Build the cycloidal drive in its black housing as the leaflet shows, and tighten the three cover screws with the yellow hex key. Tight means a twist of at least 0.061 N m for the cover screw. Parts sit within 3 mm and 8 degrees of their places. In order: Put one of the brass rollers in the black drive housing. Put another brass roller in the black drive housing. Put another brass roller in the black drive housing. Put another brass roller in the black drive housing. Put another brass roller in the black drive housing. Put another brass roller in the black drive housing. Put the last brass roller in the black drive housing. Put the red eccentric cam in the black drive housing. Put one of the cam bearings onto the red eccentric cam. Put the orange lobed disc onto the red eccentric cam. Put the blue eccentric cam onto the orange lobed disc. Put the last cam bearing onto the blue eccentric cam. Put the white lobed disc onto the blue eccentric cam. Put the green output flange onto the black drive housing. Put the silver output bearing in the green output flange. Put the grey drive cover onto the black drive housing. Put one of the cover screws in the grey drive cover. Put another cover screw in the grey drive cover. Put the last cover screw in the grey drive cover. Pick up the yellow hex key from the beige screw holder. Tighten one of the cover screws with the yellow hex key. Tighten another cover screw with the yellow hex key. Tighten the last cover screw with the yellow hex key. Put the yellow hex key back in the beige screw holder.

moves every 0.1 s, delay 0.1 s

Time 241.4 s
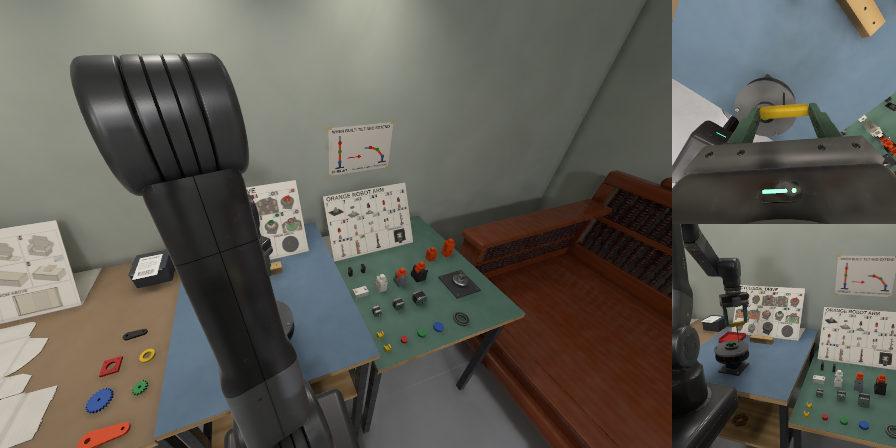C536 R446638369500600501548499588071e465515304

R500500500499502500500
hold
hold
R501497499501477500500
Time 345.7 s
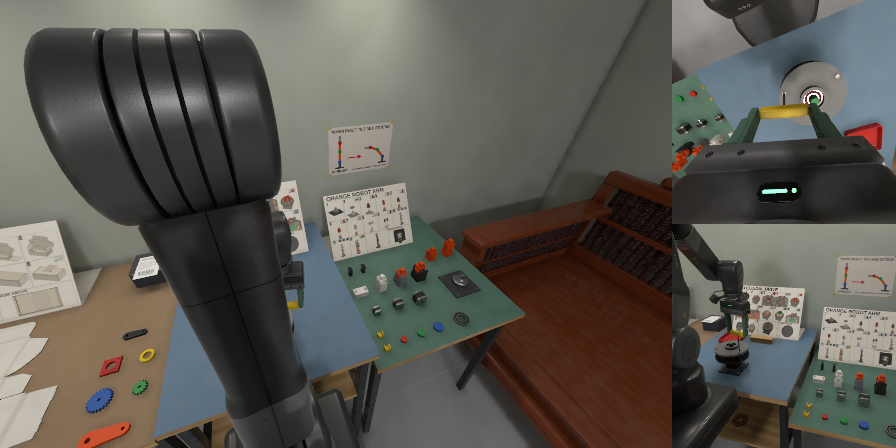C536 R467638351500600500400500496071e476512289

R499500500500530500500
R500500500500491500500
hold
hold
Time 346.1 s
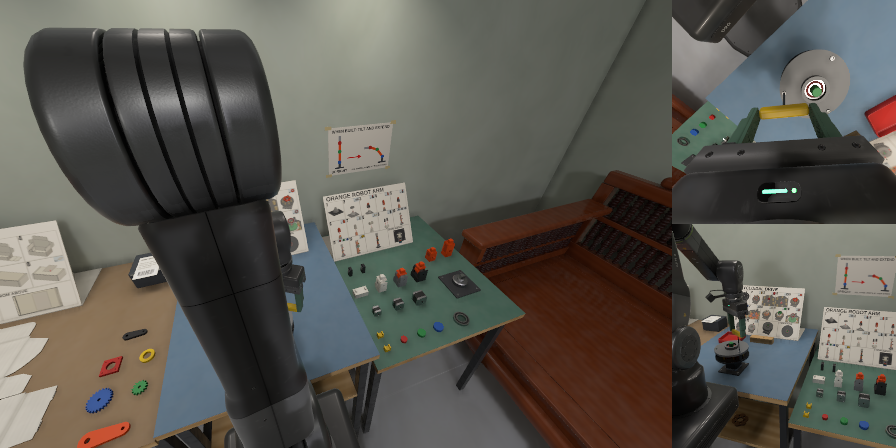C536 R467638351500600500401500514071e475512289

hold
hold
R500500499500512500500
R500500499500525500500
R500500499500530500500
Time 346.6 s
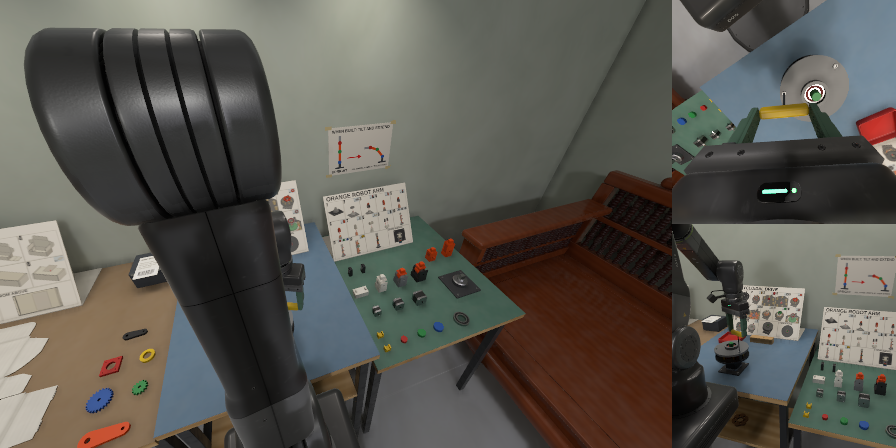C536 R467638351500600500401500514071e476512289

R499500499500529500500
R500500500500498500500
hold
hold
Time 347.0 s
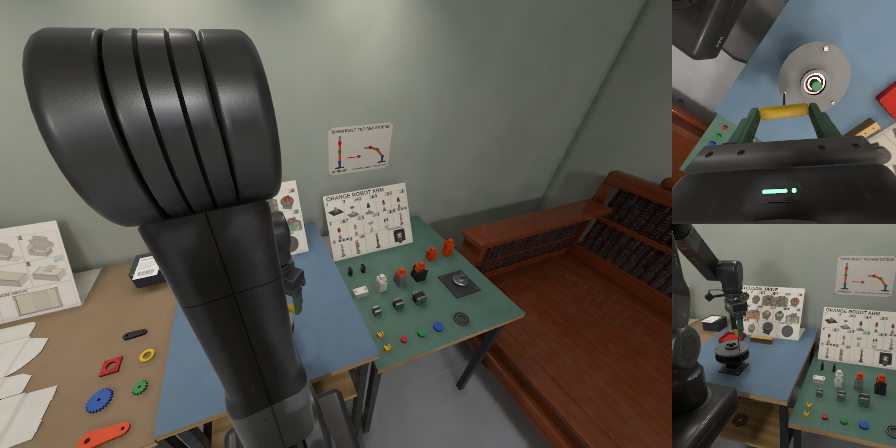C536 R467638351500600500406500535071e476512289

hold
hold
R500500500500512500500
R499500499500525500500
R499500499500530500500
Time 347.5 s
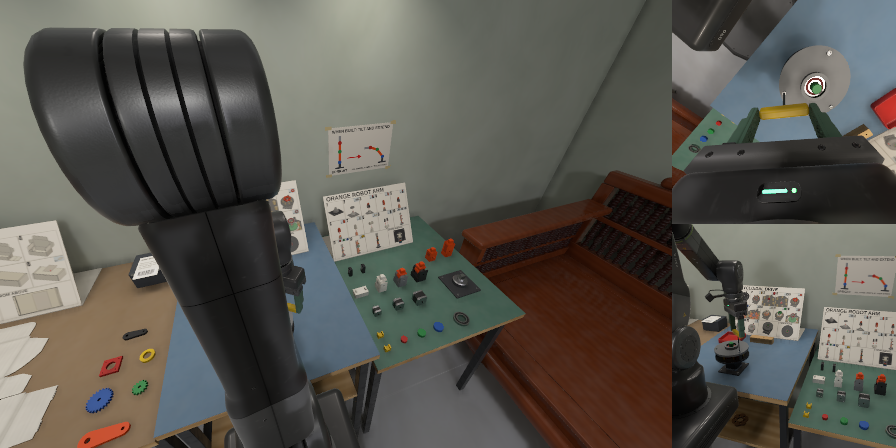C536 R467638351500600500407500537071e476512289

R500500500500500500500
hold
hold
hold
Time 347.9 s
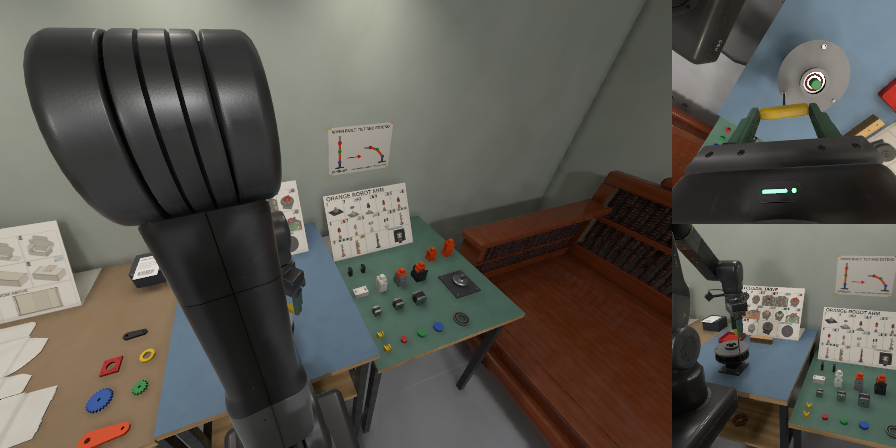C536 R467638351500600500411500545071e476512289

hold
R500500500500502500500
R500500500500512500500
R499500500501524500500
R499500500501529500500
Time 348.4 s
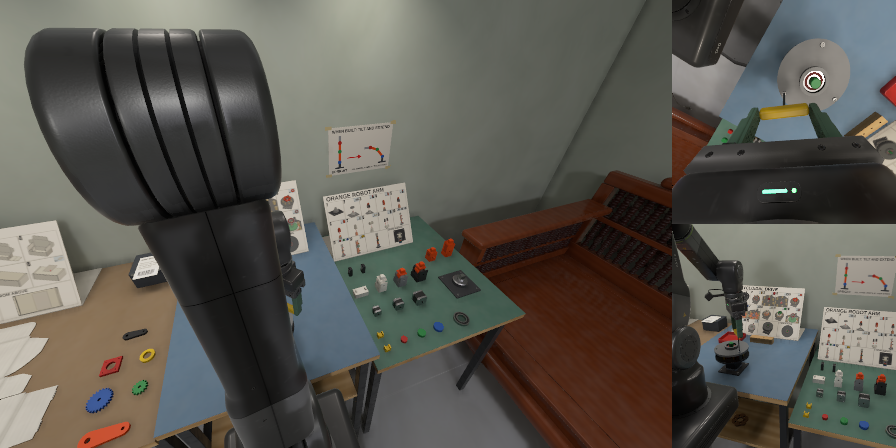C536 R467638351501600500415501552071e476512289

R500500500500499500500
R500500500500488500490
R500500500500496500490
R500500500500502500490
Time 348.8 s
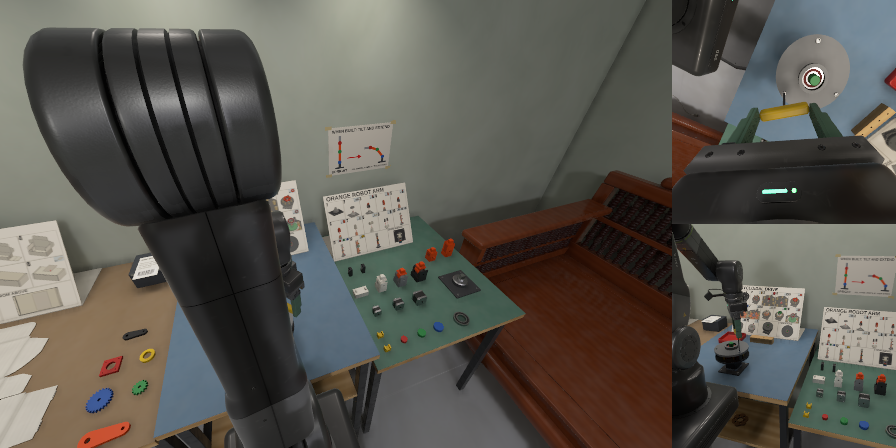C536 R467638351501600500417501556072e476512289

hold
hold
R500500500500509500500
R499500500501521500500
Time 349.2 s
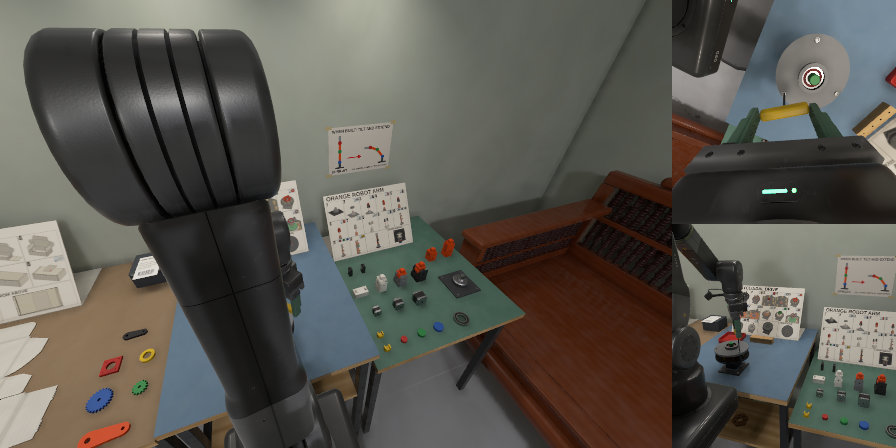C536 R467638351501600500419501558072e476512289

R499500500501528500500
R499500500500531501500
R500500500500524501500
hold
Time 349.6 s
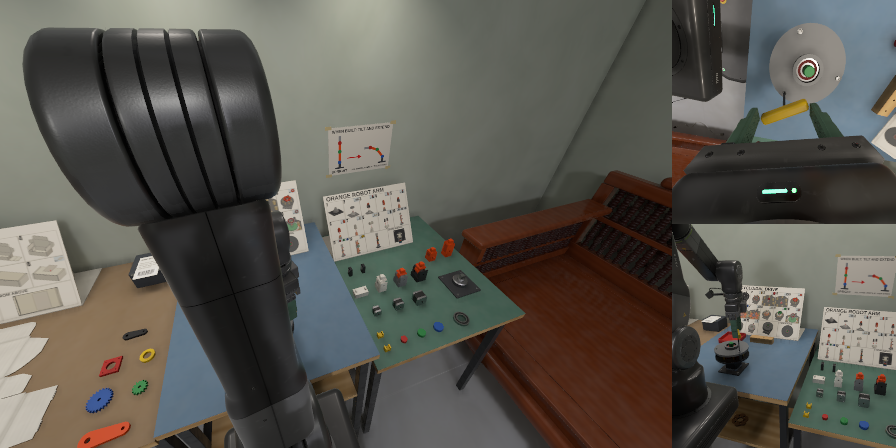C536 R466638351501600500444500583073e475512289

R500500500500502500490
R500500500500500500460
R500500500500500500460
R500500500500500500460
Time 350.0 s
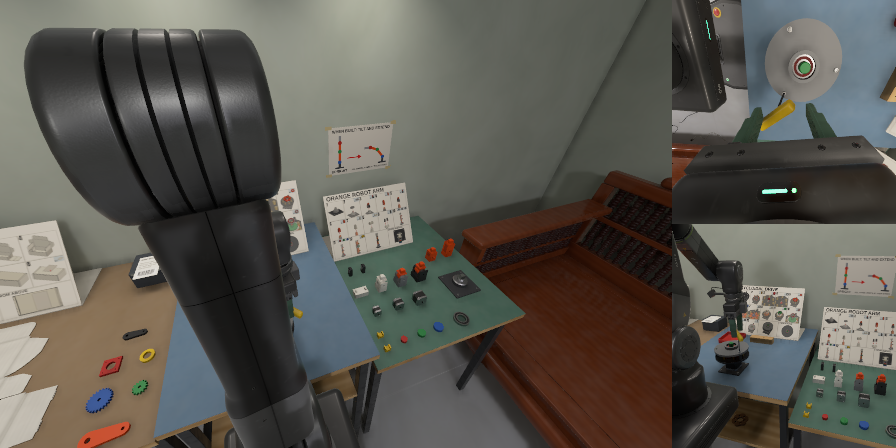C536 R467638351500600500452500588062e476512289

R500500500500500500460
R502501498500499500540
R502501498500499500540
R502501498499499499540
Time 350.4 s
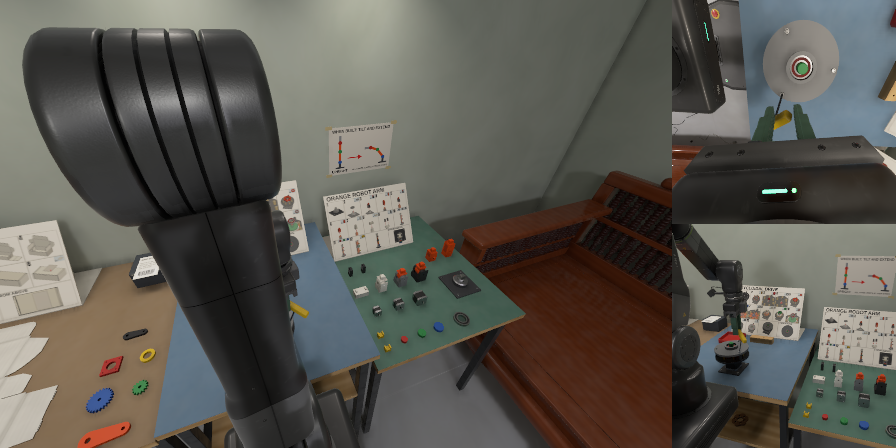C536 R466638352500600501453499588027e476512288

R503501499499499499540
R501500500500499499540
R500500500500500500534
hold
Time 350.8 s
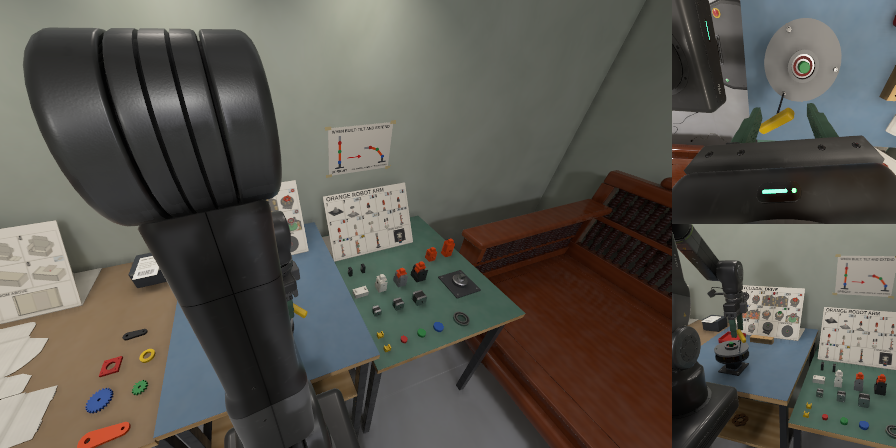C536 R467638351500600500452500588065e476512289

hold
hold
hold
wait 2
R502502500501493502500
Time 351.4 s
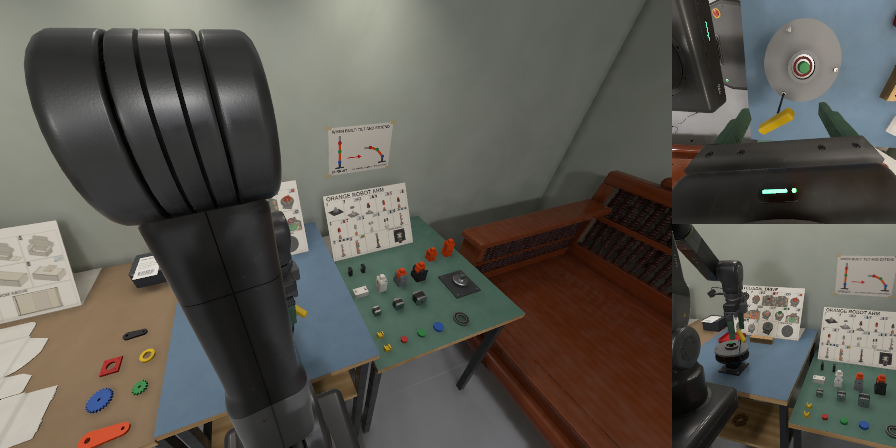C536 R467638351500600500452500588098e476512289

R503504500503487505500
R503505499503486506500
R503505499503486506500
R503505500503485506500
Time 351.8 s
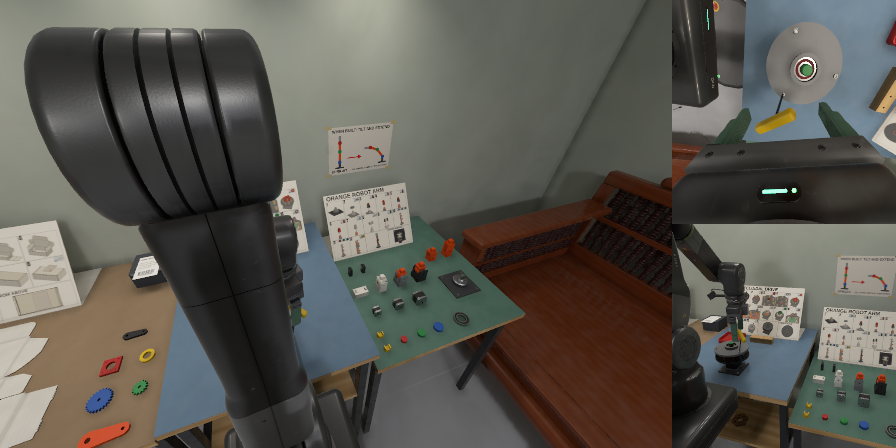C536 R467640351494600503440494580098e476512288

R504505500503485506500
R504505499503486506500
R503505499503486506500
R503505499503485506500
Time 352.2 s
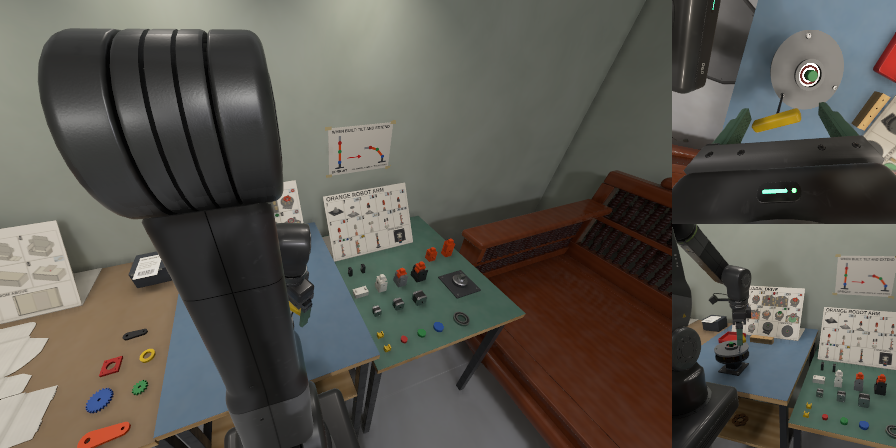C536 R469642351484599505425485564098e477512290

R503505499503485506500
R503505499503486506500
R503505499503487505500
R502503499502491503500
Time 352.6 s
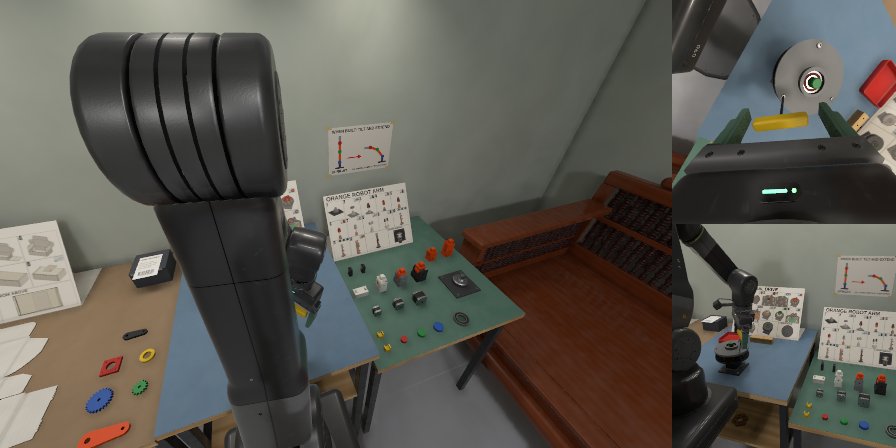C536 R470644351474596505415475546098e477512293

hold
hold
hold
R500500500500500500460
R500500500500500500460
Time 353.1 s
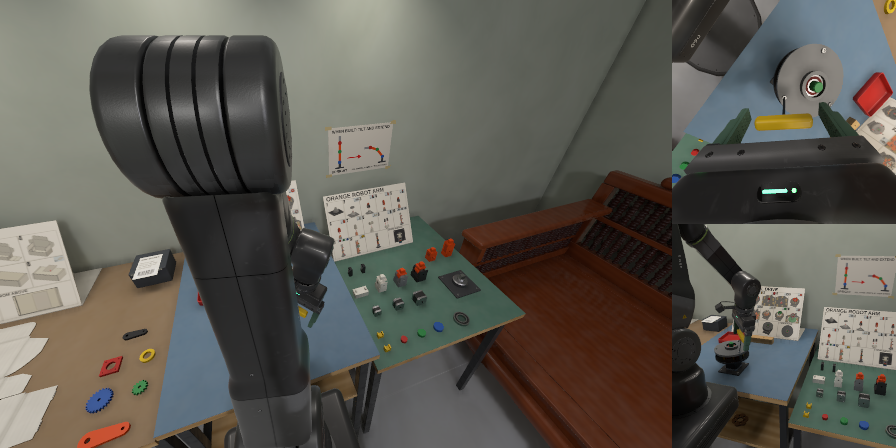C536 R471645350471596505412471538098e478512295

R500500500500500500460
hold
R500499500500500500460
R500499499500500500490
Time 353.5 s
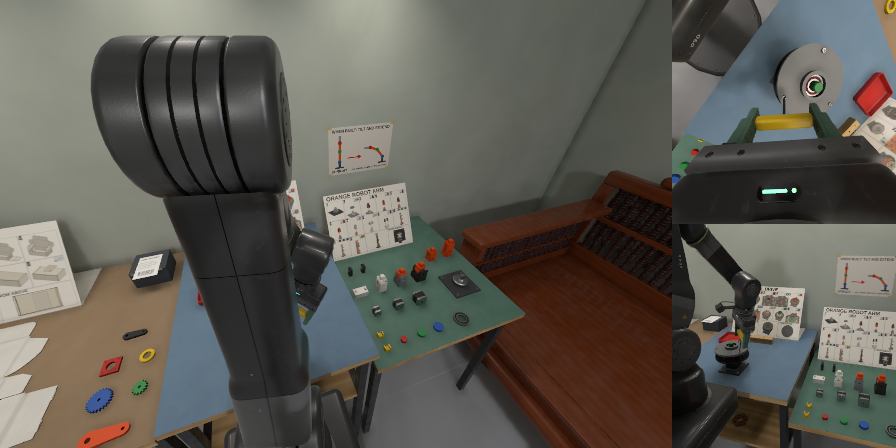C536 R471645351471596505412471538071e478513295

R500500499500500500490
R500500500500500500490
hold
hold
hold
